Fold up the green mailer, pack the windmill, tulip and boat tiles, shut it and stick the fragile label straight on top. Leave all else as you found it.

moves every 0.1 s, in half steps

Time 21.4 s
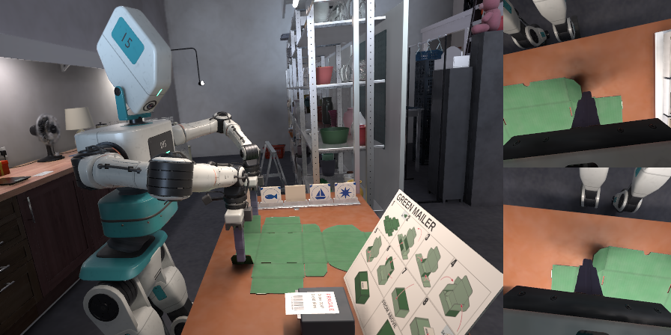C513 R486627476500600502513498599000e461541407 L498627559500600499513501599000e468535624

R509486568517500498500 L491486432483500502500
R511498574517500498500e517508523 L489498428481500501500
R511518572520500497500 L489518428480500503500
R510536566520500497500 L490536434480500503500
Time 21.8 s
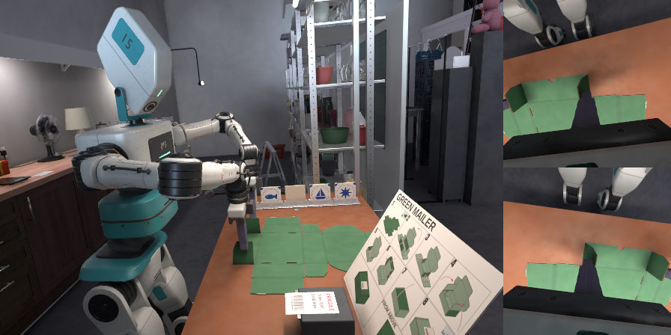C513 R488627492502599515513485598000e464544412 L495627544498599485513515598000e472536620

R508548557517500498500 L493548442483500502500
R506550548513500498500 L494552452488500501500
R505538530 L497540471
R502524510 L498522490497500501500
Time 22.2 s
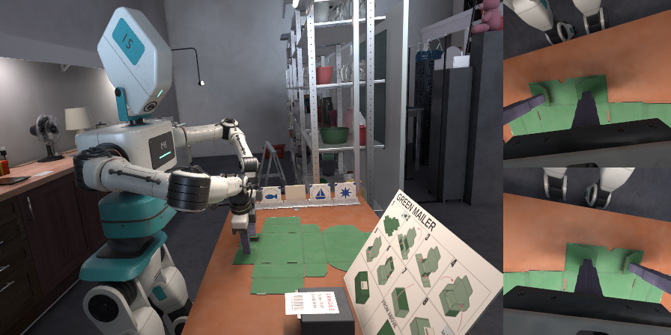C513 R489636502503597524513476596000e466552416 L494636534497597477513523596000e476543616

R502514501 L501512498
R500512500 L500510500
L500510500
R500512500
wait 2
